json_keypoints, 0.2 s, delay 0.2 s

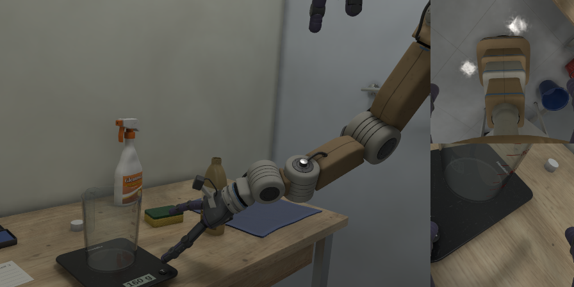R 557 -305 74, 80 -17 -57, 2 -95 31, 126, tips 0 -74 146, 0 74 147. L 347 -2 493, 0 0 -100, 0 -100 0, 126, tips 0 75 146, 0 -74 147. Camera 482 473 412, -1 -98 -18, -100 0 6
{"right": {"points": [460.3, -284.2, 142.9, 555.1, -235.3, 51.4, 557.9, -374.2, 96.8], "thumb": [0.0, -74.5, 146.1], "index": [0.0, 73.7, 146.7]}, "left": {"points": [347.0, -1.9, 612.8, 346.9, -74.7, 492.6, 346.8, 71.4, 493.0], "thumb": [0.0, 74.6, 146.0], "index": [0.0, -74.1, 146.5]}}

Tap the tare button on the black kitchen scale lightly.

{"right": {"points": [462.0, -285.5, 139.0, 556.7, -236.6, 47.4, 559.6, -375.5, 92.9], "thumb": [0.0, -74.4, 146.1], "index": [0.0, 73.6, 146.8]}, "left": {"points": [347.1, -1.6, 612.8, 347.0, -74.5, 492.7, 347.0, 71.6, 492.8]}}
